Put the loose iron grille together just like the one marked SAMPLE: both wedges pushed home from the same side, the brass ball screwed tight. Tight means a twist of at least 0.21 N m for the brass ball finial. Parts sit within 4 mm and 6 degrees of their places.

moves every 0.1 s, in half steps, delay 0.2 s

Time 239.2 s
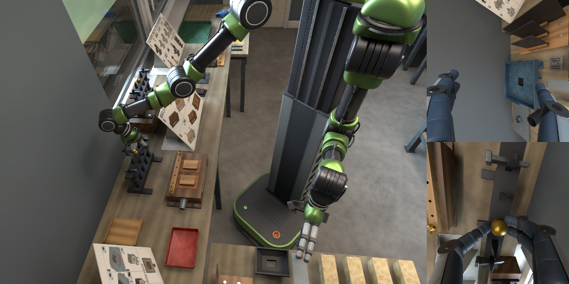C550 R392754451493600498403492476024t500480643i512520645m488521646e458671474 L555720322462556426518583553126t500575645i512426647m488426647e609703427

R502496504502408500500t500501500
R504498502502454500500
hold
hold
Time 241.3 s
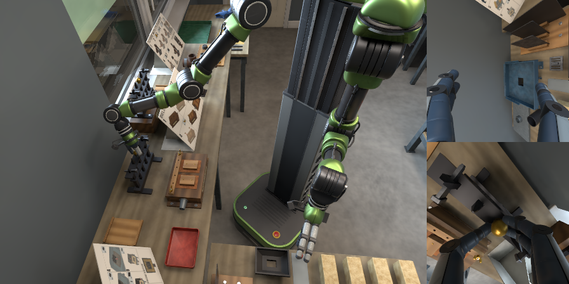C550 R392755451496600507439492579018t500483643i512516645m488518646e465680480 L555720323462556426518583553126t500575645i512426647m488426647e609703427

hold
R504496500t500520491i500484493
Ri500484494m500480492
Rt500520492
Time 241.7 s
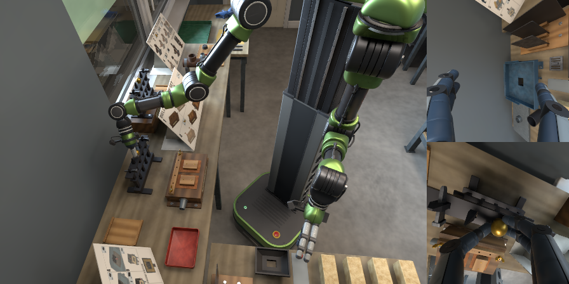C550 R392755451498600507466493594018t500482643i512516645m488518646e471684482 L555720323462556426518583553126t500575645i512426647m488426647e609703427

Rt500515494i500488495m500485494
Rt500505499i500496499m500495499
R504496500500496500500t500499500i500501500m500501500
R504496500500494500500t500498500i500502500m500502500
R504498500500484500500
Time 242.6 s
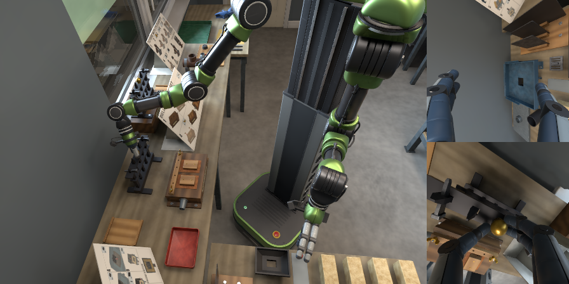C550 R392754451496600507447492585024t500479644i512519646m488521646e469683482 L555720323462556426518583553126t500575645i512426647m488426647e609703427

R506496503500360498500
R506494503500360498500i500498499
R506494503500360498500
R504496504502360500500i500499500
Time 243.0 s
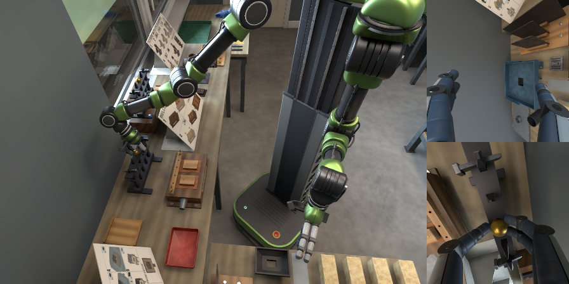C550 R392755451492600501402492518024t500479644i512519646m488521646e460674477 L555720322462556426518583553126t500575645i512426647m488426647e609703427

R502496504502360500500i500499500
R502496504502368500500t500501499
R502496504502408500500
hold
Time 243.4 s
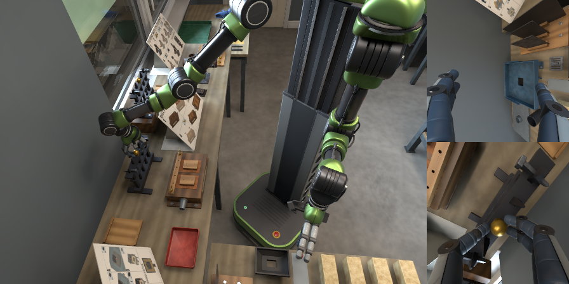C550 R392754452494600495422492438024t500479644i512519646m488521646e459671471 L555720323462556426518583553126t500575645i512426647m488426647e609703427

hold
Ri500498499
hold
Rt500499502i500498500m500497500
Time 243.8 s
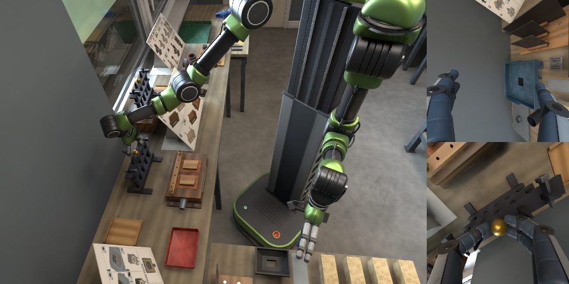C550 R392754452496600494443493418023t500480643i512519646m488521646e462674470 L555720322462556426518583553126t500575645i512426647m488426647e609703427

Rt500508498i500492498m500490497
R504498500500504500500t500517494i500485495m500484494
R504498500500508500500t500519492i500484494m500483494
R504496502500516500500t500519492i500484494m500483494
R504496500500554500500t500518493
R504498500500596500500i500485495m500484494
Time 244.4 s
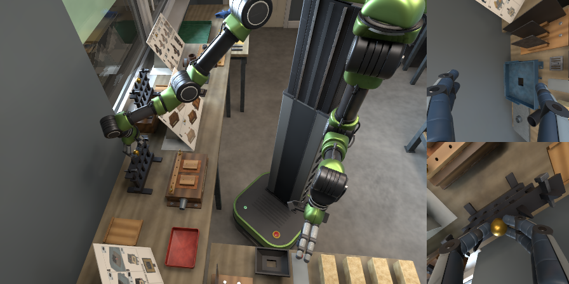C550 R392754452496600495442493419019t500481643i512517645m488518645e462674470 L555720322462556426518583553126t500575645i512426647m488426647e609703427

R504496498500626500500t500517493
R506498497500636500500
R506498497498640500500t500520491i500483493m500482493
R504498498498640500500t500522490i500481492m500480492
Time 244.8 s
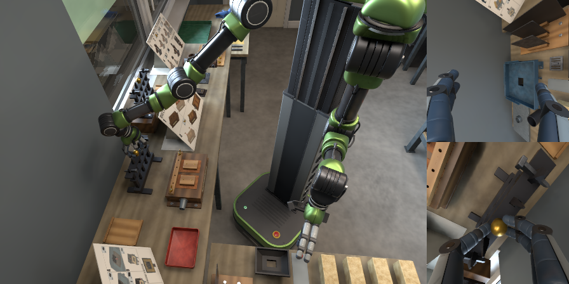C550 R392755451493600497411493455018t500482643i512516645m488518646e458670471 L555720322462556426518583553126t500575645i512426647m488426647e609703427

R504496500498640500500t500523490
R504496498498640500500t500522490
R502498498498640500500
R502498498496634500500
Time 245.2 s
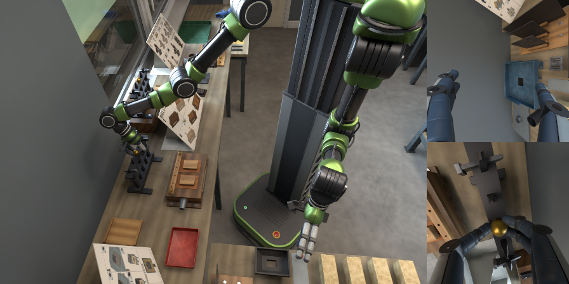C550 R392755451493600504407492537018t500482643i512516645m488518646e461675477 L555720323462556426518583553126t500575645i512426647m488426647e609703427

R502496498496594500500
Rt500521491
hold
R502496500500504502500t500518493i500484494m500482494
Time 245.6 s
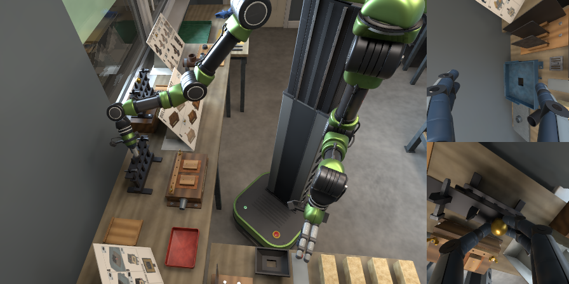C550 R392755451498600507460493591018t500482643i512516645m488518646e470684482 L555720323462556426518583553126t500575645i512426647m488426647e609703427

Rt500513496i500488496m500487496
R504496500
hold
R504498500t500510497i500491497m500490497
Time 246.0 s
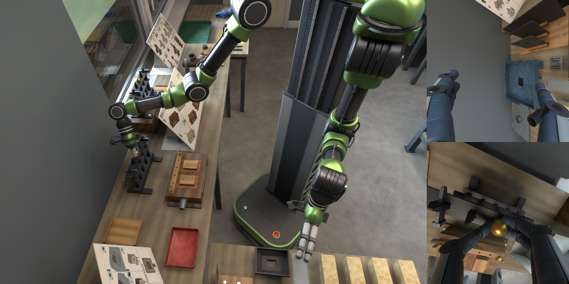C550 R392754451498600507466493594019t500482643i512516645m488518646e471685482 L555720323462556426518583553126t500575645i512426647m488426647e609703427

R504498500500498500500t500503499i500497499m500497499
R502498500500496500500t500499500i500501500m500501500
R502498500500492500500t500498500i500502500m500502500
R504498502500484500500t500498500i500502500m500502500
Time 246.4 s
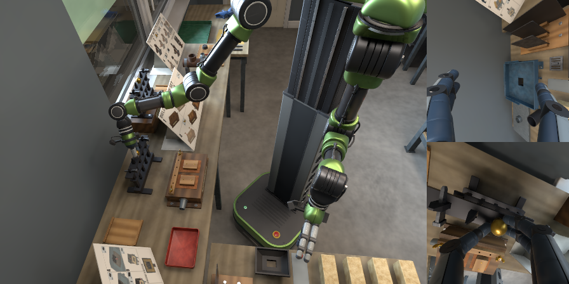C550 R392754450497600507465493594020t500481644i512517646m488519647e471685482 L555720323462556426518583553126t500575645i512426647m488426647e609703427

R504498502500446500500
R504498504500404500500
R504498504500374500500
R506498503500364500500t500502500
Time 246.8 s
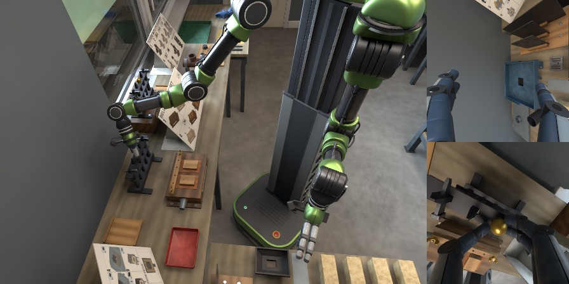C550 R392755451496600506447492585025t500478644i512520646m488521647e469683482 L555720323462556426518583553126t500575645i512426647m488426647e609703427

R506496503502362498500
R506496501502360498500
R504494504502360498500
R504496504502360498500
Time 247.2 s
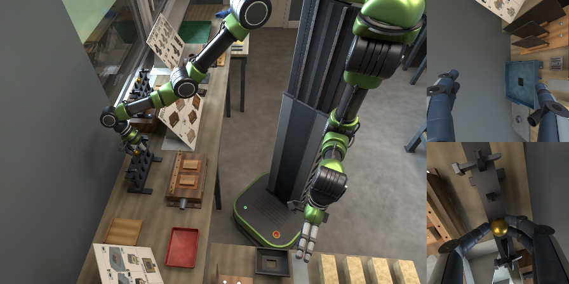C550 R392755451492600501402492519024t500480644i512520646m488521647e460674477 L555720322462556426518583553126t500575645i512426647m488426647e609703427

R502496504502360500500
R502496504502368500500
R502496504502408500500
R504498502502452500500t500500499
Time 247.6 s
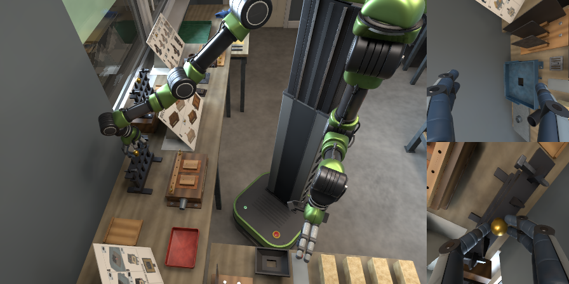C550 R392755451494600495422492438024t500480644i512520646m488521647e459671471 L555720322462556426518583553126t500575645i512426647m488426647e609703427

hold
Rt500501499
hold
Rt500500502i500497501m500496500
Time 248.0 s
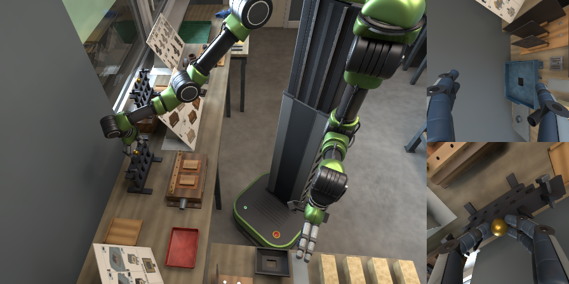C550 R392754452496600494444493417024t500480643i512520646m488521647e462674470 L555720323462556426518583553126t500575645i512426647m488426647e609703427

R502496502500504500500t500496502i500501500m500499500
R504496502500506500500t500508498i500491497m500490497
R502498502500508500500t500521490i500482492m500481492
R504498502500516500500t500527486i500478491m500477490
R504496500500554500500t500523488i500481492
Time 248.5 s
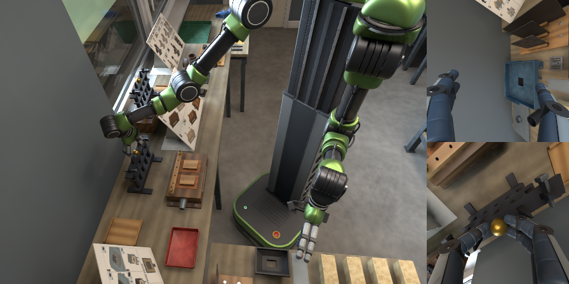C550 R392754452496600495442493419021t500480644i512518646m488519646e462674470 L555720322462556426518583553126t500575645i512426647m488426647e609703427

R504496498500596502500t500523489i500480492m500478491
R504496498500626502500t500522490
R506496499500636500500
R506496499498640498500
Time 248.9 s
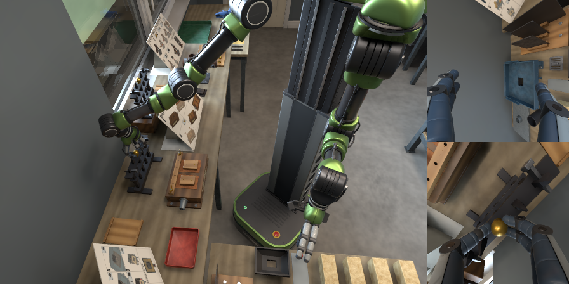C550 R392755451493600497416493446018t500482643i512516645m488518646e459671471 L555720322462556426518583553126t500575645i512426647m488426647e609703427

R504496498498640498500
R504496498498640500500t500521491i500481493
R502496498498640500500m500479492
R502496498498640500500
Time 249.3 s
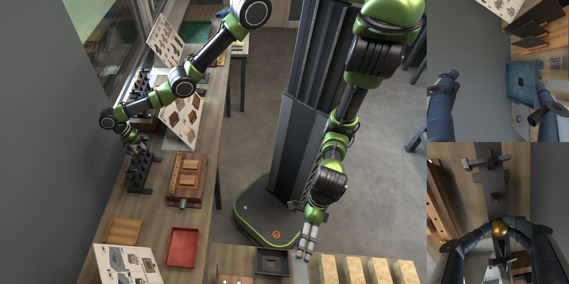C550 R392755451493600503404492527018t500482643i512516645m488518646e459672475 L555720323462556426518583553126t500575645i512426647m488426647e609703427

R502496498498634500500i500482493
R504496498498594500500
R504496498496548502500t500519492i500483493m500481492
R504496498498516502500
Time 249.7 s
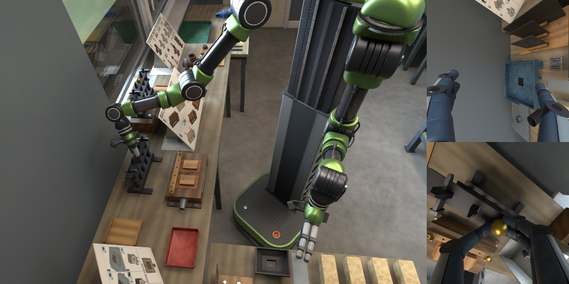C550 R392755451498600508454492589018t500482643i512516645m488518646e467682481 L555720323462556426518583553126t500575645i512426647m488426647e609703427

Ri500484494
Rt500518493m500482493
R502496500t500514495i500488496m500486495
R502496500500498500500t500505499i500496499m500495499
R502496500500496500500t500499500i500501500m500501500
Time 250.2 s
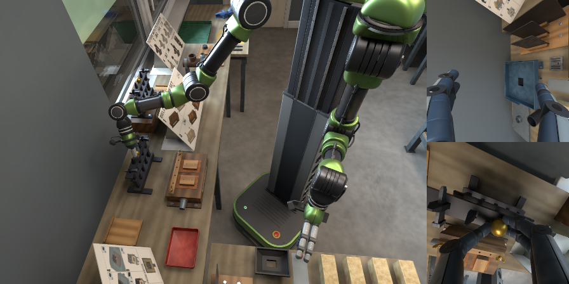C550 R392755450498600507466493594018t500482643i512516645m488518646e471685482 L555720323462556426518583553126t500575645i512426647m488426647e609703427

R504498502500492500500t500498500i500502500m500502500
R504498502500482500500
R504498502500446500500
R504498504500404500500
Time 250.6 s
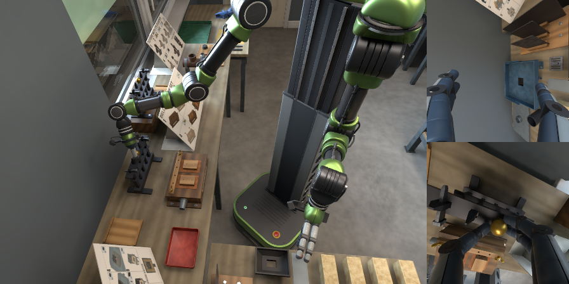C550 R392755450498600507463493593023t500479644i512518646m488520647e470684482 L555720323462556426518583553126t500575645i512426647m488426647e609703427

R504498504500374500500
R506498503500364500500
R506496501500362498500t500500499
R506494501500362498500
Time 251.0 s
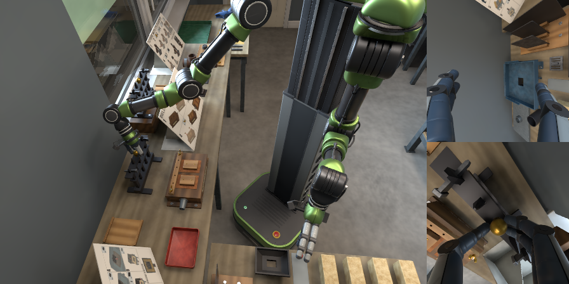C550 R392755451493600504418492557024t500479644i512519646m488520646e464679480 L555720323462556426518583553126t500575645i512426647m488426647e609703427

R504494504502360498500
R504496504502360500500
R502496504502360500500
R502496504502368500500
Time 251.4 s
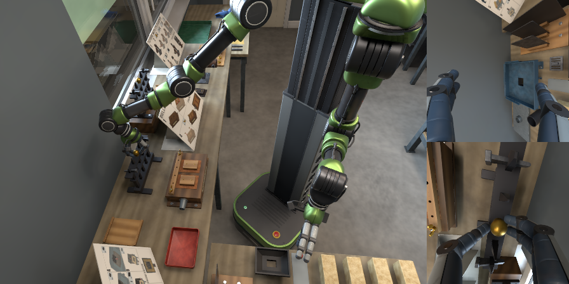C550 R392755451493600498403492476024t500479643i512519646m488520646e458670474 L555720323462556426518583553126t500575645i512426647m488426647e609703427

R502496504502408500500
R504498502502452500500
hold
hold
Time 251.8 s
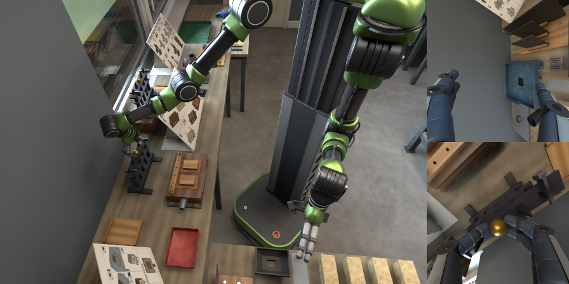C550 R392754452496600494441493420024t500479643i512519646m488520647e462673470 L555720322462556426518583553126t500575645i512426647m488426647e609703427

hold
R502498502500502500500t500499503i500498501m500497500
R504498502500504500500
R504498502500508500500t500501502
R504498502500518502500t500504501i500499500m500501500
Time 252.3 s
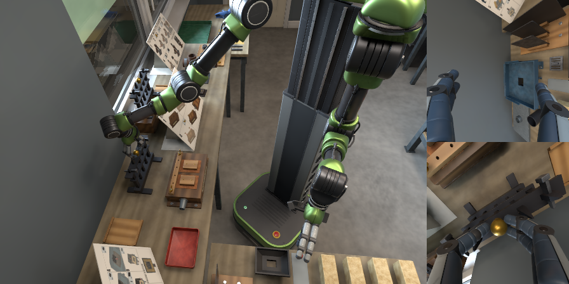C550 R392755452496600494444493418024t500478643i512519646m488520647e462674470 L555720323462556426518583553126t500575645i512426647m488426647e609703427

R504498500500556502500t500510496i500491497m500491497
R504498500500596502500t500519492i500484494m500483494
R504496498498626500500t500516492i500486494m500484494
R504496498498636500500t500515494i500486495m500484495
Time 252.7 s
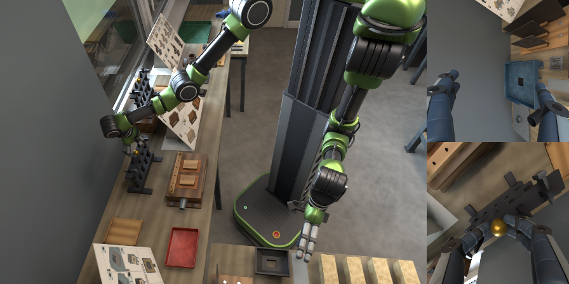C550 R392755451495600495433493426021t500480646i512517647m488520647e461673470 L555720322462556426518583553126t500575645i512426647m488426647e609703427

R504496498498640498500t500514495i500488496m500485495
R504494498498640498500t500513495i500489496m500486495
R504496498498640498500m500487496
R504496498498640500500t500512496i500490497
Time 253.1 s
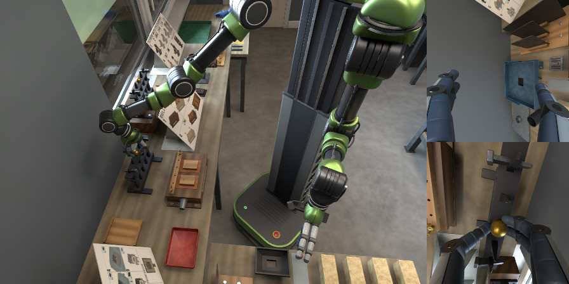C550 R392755451492600500400492495018t500482644i512515646m488518646e458671474 L555720322462556426518583553126t500575645i512426647m488426647e609703427

R502496498498640500500t500511496i500491497m500488496
R502496498498632500500
R502496498498594500500t500510496i500492497m500489496
Rt500509497
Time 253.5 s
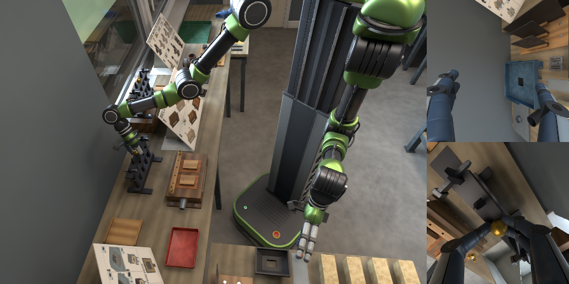C550 R392755451495600506431492572018t500481644i512515646m488518647e465680480 L555720323462556426518583553126t500575645i512426647m488426647e609703427

R502494498498516502500
Rm500490497
hold
Rt500507498i500495499m500492498
